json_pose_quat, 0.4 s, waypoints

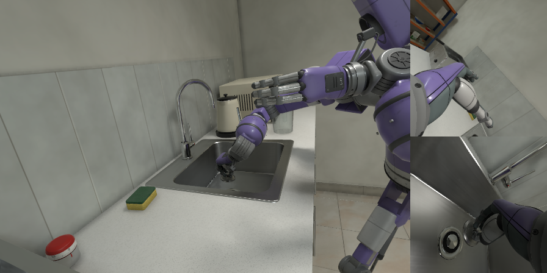R 433 -454 106, -24 -31 -92, 47 -86 17, 12, tips 16 33 124, 24 60 125, 6 62 125, -10 43 55. L 470 -39 514, 46 -88 -9, -89 -46 -5, 96, tips 15 12 123, 21 -106 124, 4 -106 125, -13 -107 122. Camera 771 390 573, -28 -91 -29, -93 33 -14
{"right": {"position": [0.433, -0.454, 0.106], "rotation": [0.124, 0.953, 0.228, -0.158], "gripper": 0.012, "thumb": [0.016, 0.033, 0.124], "index": [0.024, 0.060, 0.125], "middle": [0.006, 0.062, 0.125], "ring": [-0.010, 0.043, 0.055]}, "left": {"position": [0.470, -0.039, 0.514], "rotation": [0.333, 0.621, -0.399, 0.587], "gripper": 0.096, "thumb": [0.015, 0.012, 0.123], "index": [0.021, -0.106, 0.124], "middle": [0.004, -0.106, 0.125], "ring": [-0.013, -0.107, 0.122]}}

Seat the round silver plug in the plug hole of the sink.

{"right": {"position": [0.430, -0.453, 0.088], "rotation": [0.123, 0.953, 0.228, -0.158], "gripper": 0.001, "thumb": [0.016, 0.049, 0.119], "index": [0.022, 0.052, 0.122], "middle": [0.006, 0.054, 0.123], "ring": [-0.010, 0.043, 0.056]}, "left": {"position": [0.469, -0.040, 0.514]}}
